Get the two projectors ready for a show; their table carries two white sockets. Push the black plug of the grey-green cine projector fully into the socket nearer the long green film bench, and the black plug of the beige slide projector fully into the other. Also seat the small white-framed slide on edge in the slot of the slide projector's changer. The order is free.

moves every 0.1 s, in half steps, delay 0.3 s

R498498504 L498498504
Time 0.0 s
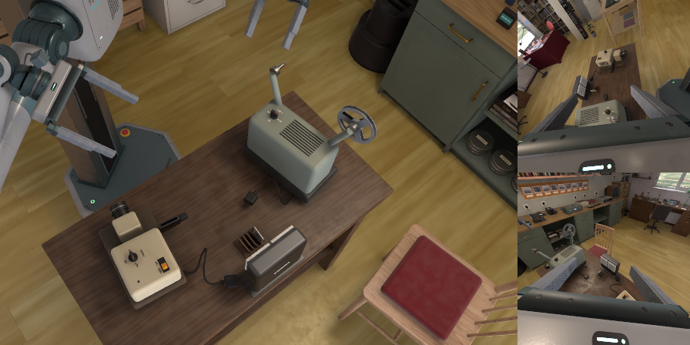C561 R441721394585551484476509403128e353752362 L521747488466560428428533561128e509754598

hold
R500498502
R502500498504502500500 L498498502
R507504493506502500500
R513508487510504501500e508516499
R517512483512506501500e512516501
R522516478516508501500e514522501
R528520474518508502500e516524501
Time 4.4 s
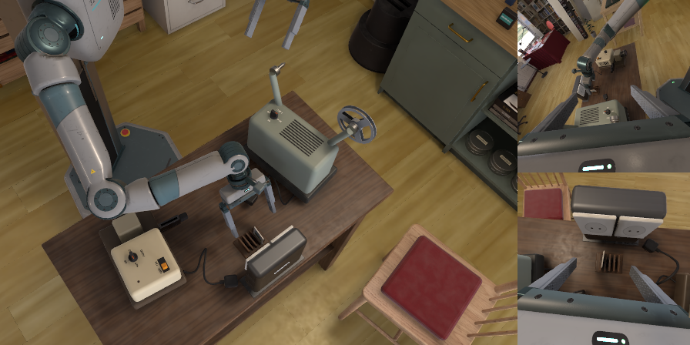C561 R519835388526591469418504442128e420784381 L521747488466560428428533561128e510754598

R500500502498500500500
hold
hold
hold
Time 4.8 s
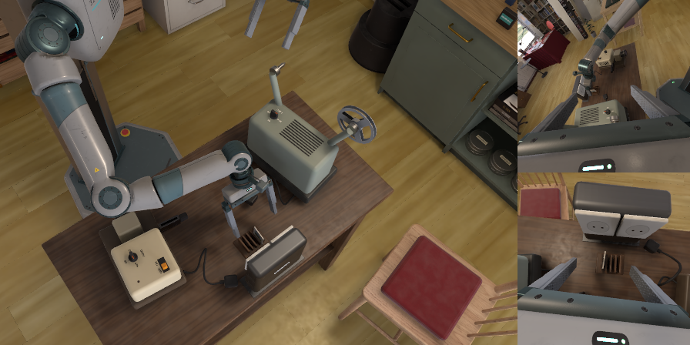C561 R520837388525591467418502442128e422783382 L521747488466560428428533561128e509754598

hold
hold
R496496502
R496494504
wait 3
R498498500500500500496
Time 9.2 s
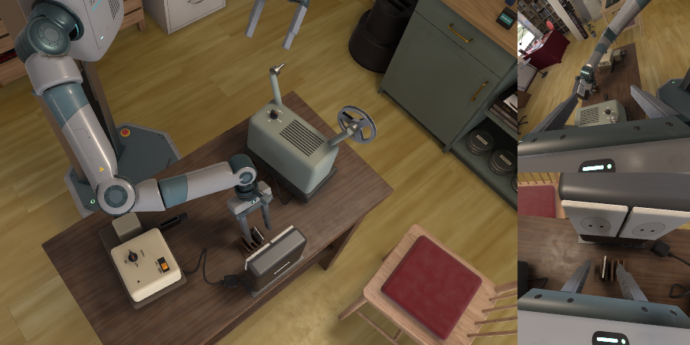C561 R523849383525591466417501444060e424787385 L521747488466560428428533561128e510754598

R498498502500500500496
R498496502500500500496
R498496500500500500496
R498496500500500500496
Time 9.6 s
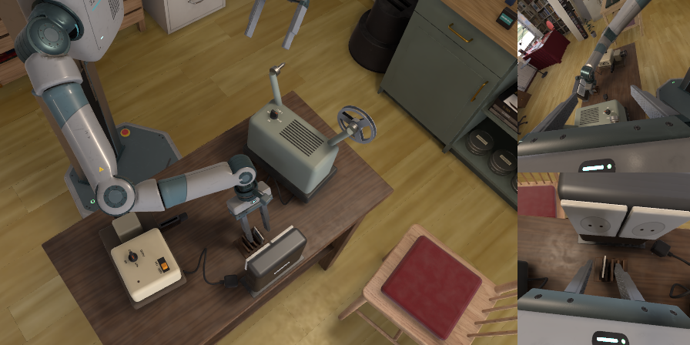C561 R523849383525591466417501444052e424787385 L521747488466560428428533561128e510754598

R498498500500500500496
R498498502500500500496
R498498502500500500496
R498498502500500500496
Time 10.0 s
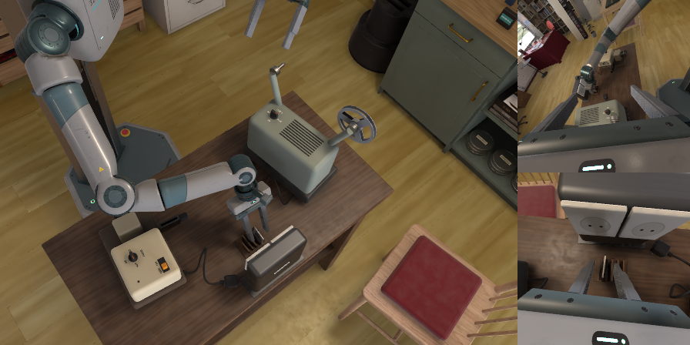C561 R523849383525591466417501444044e424787385 L521747488466560428428533561128e510754598

R498498502500500500496
R498496502500500500496
R498496502500500500496
R498496502500500500496
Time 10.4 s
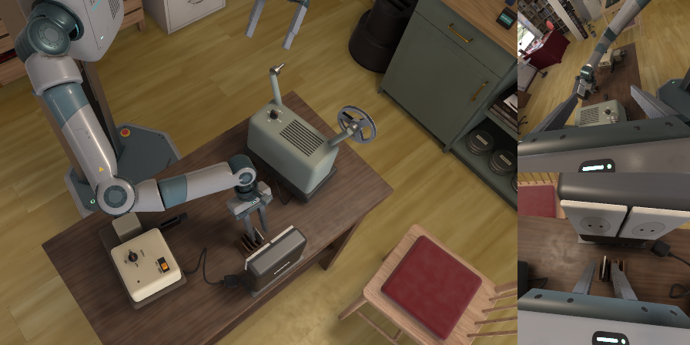C561 R523849383524591466417501444036e424787385 L521747488466560428428533561128e510754598

R498498502500500500496
R498498502500500500496
R498498502500500500496
R498498502500500500496
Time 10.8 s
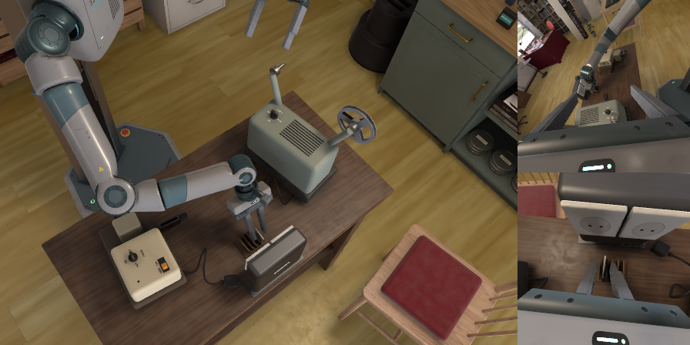C561 R523849383524591466417501444028e424787385 L521747488466560428428533561128e510754598

R498498502498500498496
R498496502498500498496
R498496502500500500496
R498496500500500500496
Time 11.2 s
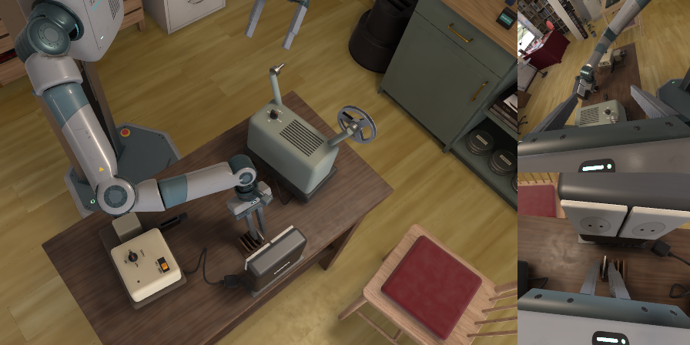C561 R523849383524591466417501444020e424787385 L521747488466560428428533561128e510754598

R498496500500500500496
R498498502500500500496
R498498502500500500497
R498494502500498500497
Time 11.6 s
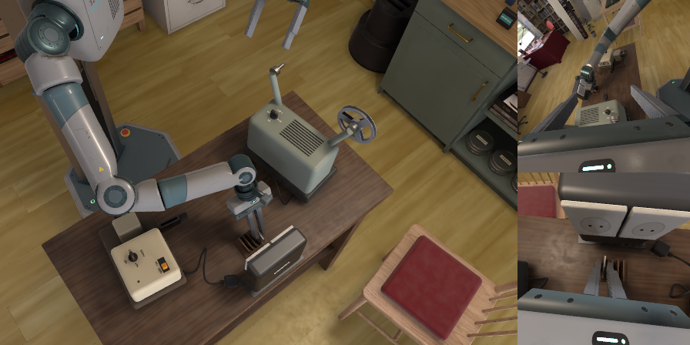C561 R523848383525591466417501444012e424787385 L521747488466560428428533561128e510754598

R496474502500494496500
R490450501499486492497
R474424500503474490500
R454410500505462490500
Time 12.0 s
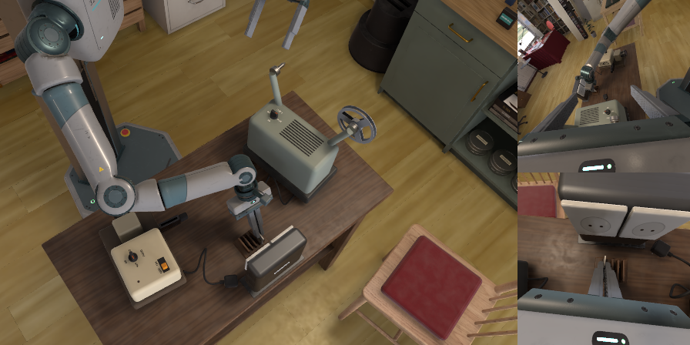C561 R523848383525591466418501443004e424787385 L521747488466560428428533561128e510754598

R428414500507448493500
R406428500508436497500
R388448499508428501506
R378462500506424503500
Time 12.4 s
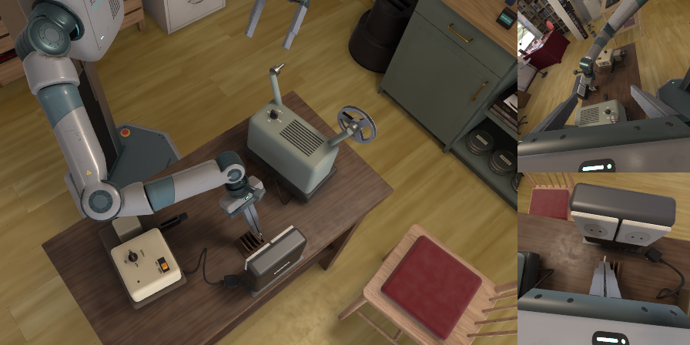C561 R519838383534590471427506432002e417783379 L521747488466560428428533561128e510754598

R374472501504422504500
R374476503502422504500
R374478503500422502500
R376478502496422500500 L498498504
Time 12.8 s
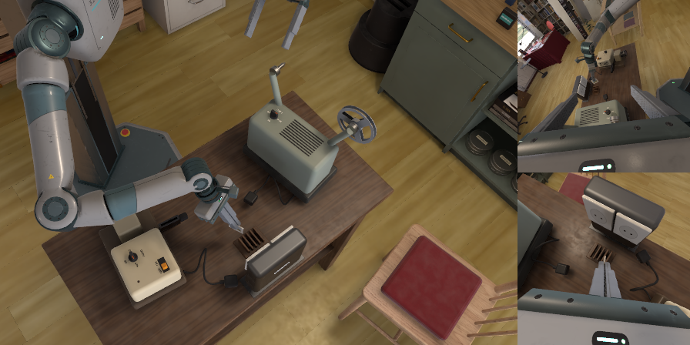C561 R500829383542590491462508408002e390769365 L521747487466560428428533561128e509754598

R378478500494424499500
R380480500494426497500
R390482501494430497500
R404484500494438497500
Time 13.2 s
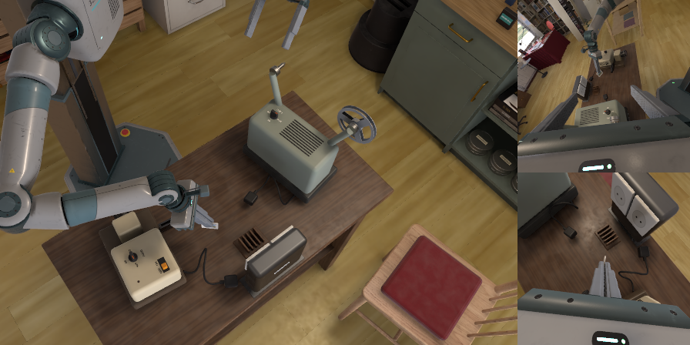C561 R483826383542591505498507400002e374757361 L521747487466560428428533561128e509754598

R420486501494448497500
R436488501494458499500
R454490502496470498500
R468494503498480500500
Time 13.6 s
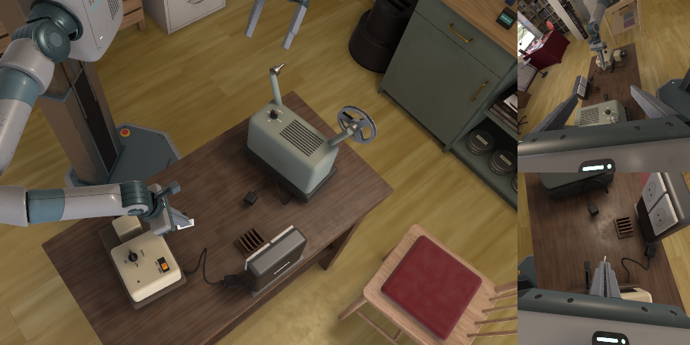C561 R466824382539590517535503406002e359741360 L521746488466560428428533561128e510754598

hold
R490498501
R494498500498498500500
hold
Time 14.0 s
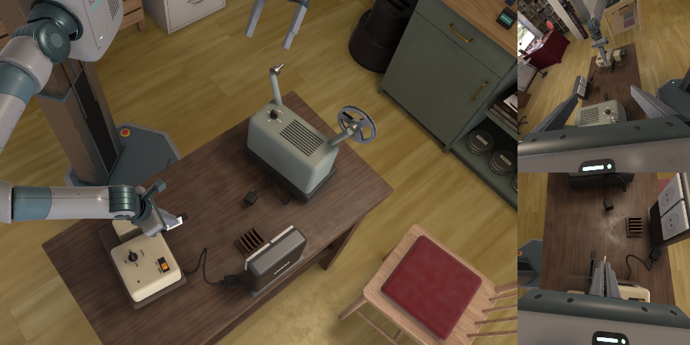C561 R459823382537590521550500413002e354733361 L521747488466560428428533561128e509754598

R498496502
R498496504500500500500
hold
hold
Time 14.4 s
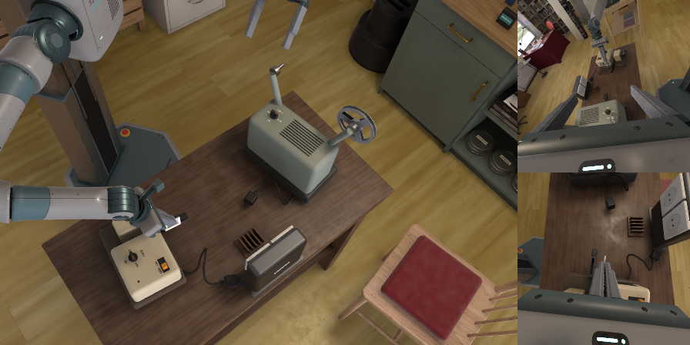C561 R458823382536591521551500414002e354732361 L521747487466560428428533561128e510754598

R491498517
R483500532
R475508542502500502500
R474518544
R481526534
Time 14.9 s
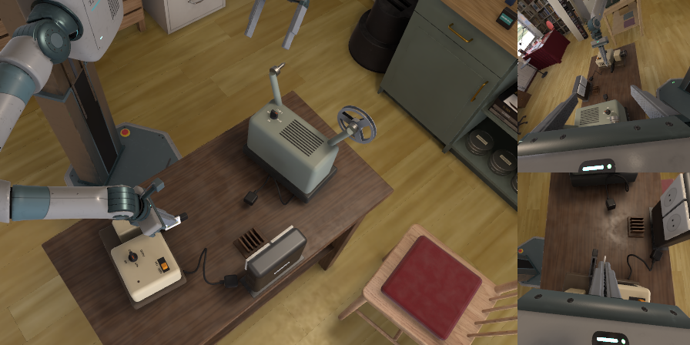C561 R457823384536591522551500414002e353732361 L521747487466560428428533561128e510754598

R490532519
R495532508
R498532504
R498532504
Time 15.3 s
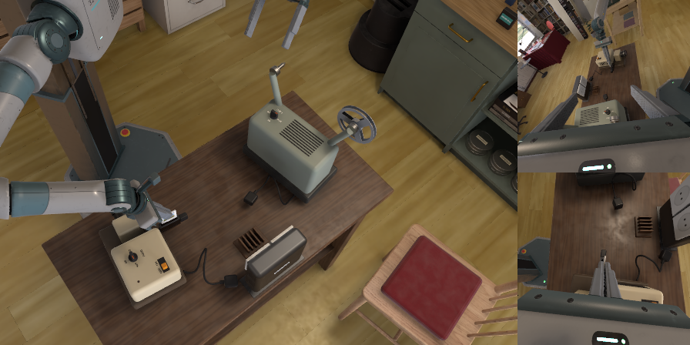C561 R454827389536591523551501414002e353731361 L521746488466560428428533561128e510754598

R498536504
R498534502
R498530502
R498518502
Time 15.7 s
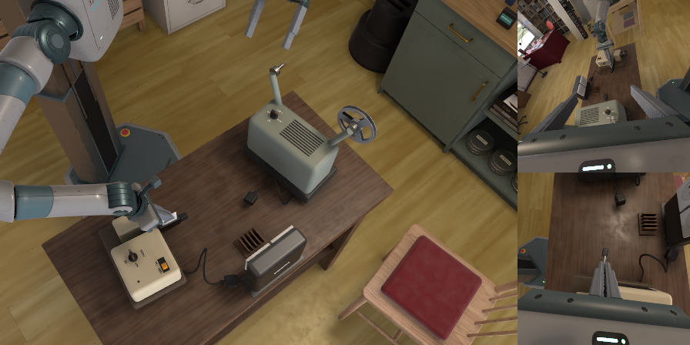C561 R454831389535591523551502414002e354733361 L521747487466560428428533561128e510754598

hold
hold
hold
hold
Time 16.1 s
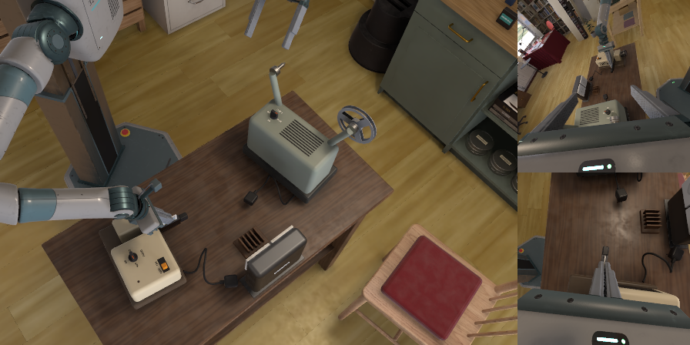C561 R454836389536591523551502414002e355736360 L521746488466560428428533561128e510754598

R498504502500498502512
hold
hold
hold
R498480502
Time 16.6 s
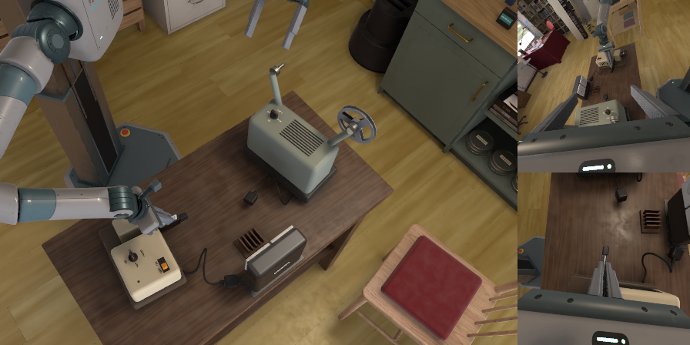C561 R454836389536591523551502414014e355736360 L521747488466560428428533561128e510754598

R496456500500498498500
R516438505502492496515
R549432514505484494500
R591452529509476491528
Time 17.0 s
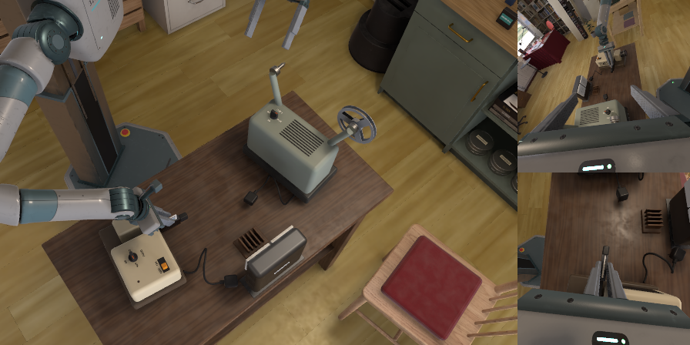C561 R454836389535591523552502414014e355737360 L521747488466560428428533561128e510754598

R624484542513470489500e590614494
R645514548513466487500e619640502
R655530553515466485500
R655536555513466485500
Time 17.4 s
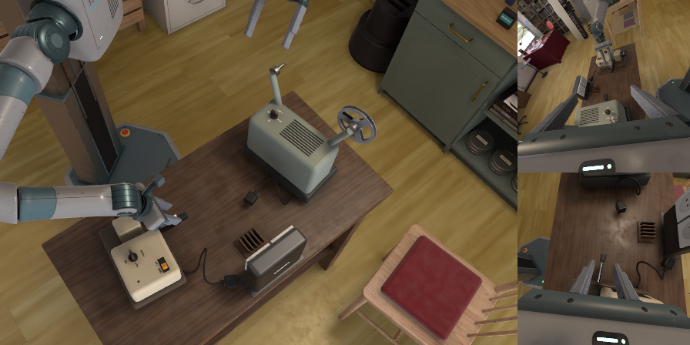C561 R460827391536589527557502418056e357738360 L521746488466560428428533561128e509754598

R653538555513468483500
R643540554511470483500
R629542553511476483500
R606542549509480487500
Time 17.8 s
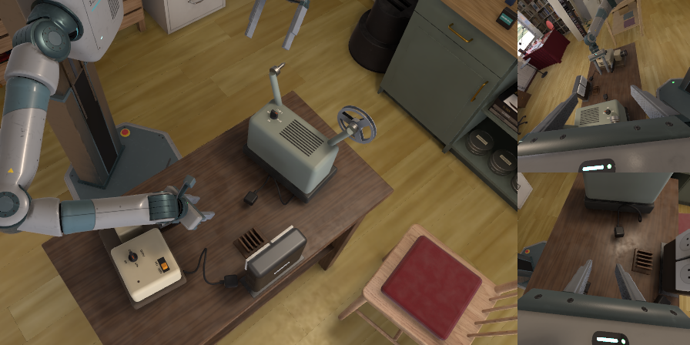C561 R487831399535583543573504432056e381764363 L521747487466560428428533561128e510754598

R582542543505486490500
R557536535503490492500
R534528527
R516518519
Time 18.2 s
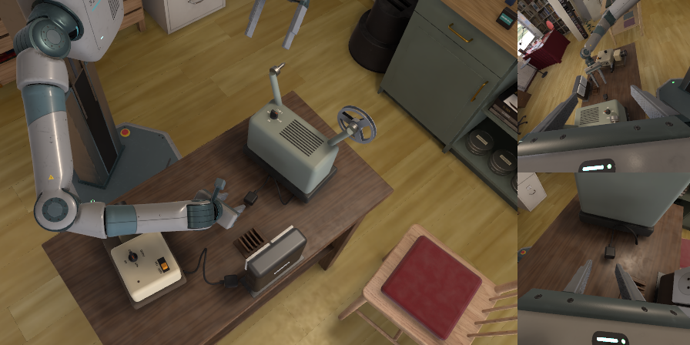C561 R505837406535578552582502442056e396775368 L521747488466560428428533561128e509754598

R505510512
hold
R500500504
hold
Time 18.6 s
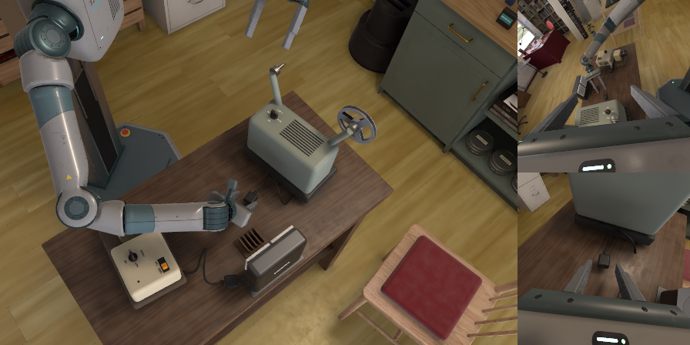C561 R513843411535576555584500446056e404781373 L521747488466560428428533561128e510754598

hold
R505512510
R512526519498500500500
R519542531498502502500
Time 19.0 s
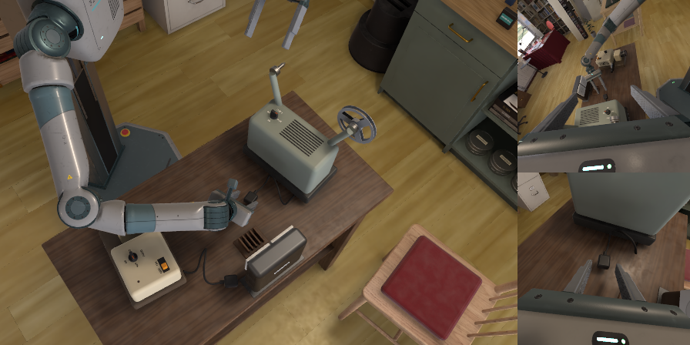C561 R513843411535576555584500446056e404781373 L521747488466560428428533561128e510754598

R521548534
R519542533
R514532525
R507518517
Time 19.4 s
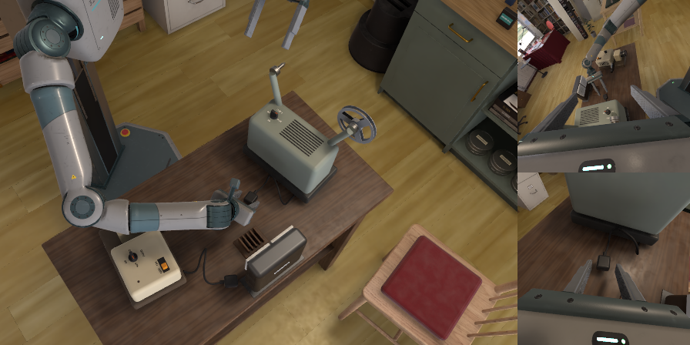C561 R515848414535576555584500446056e406783375 L521747488466560428428533561128e510754598

R503508510498500500460
R500502506498500500460
R500500504498500500462
hold
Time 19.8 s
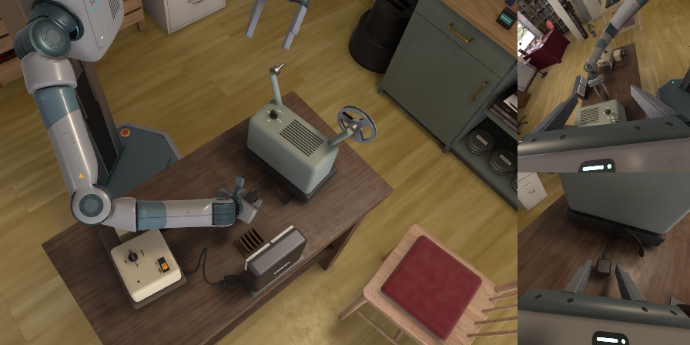C561 R518853418535576554584501445053e410787378 L521747488466560428428533561128e510754598

R498494502500500498500
R496472496504504496500
R493444491507512491500
R493412483517526491500
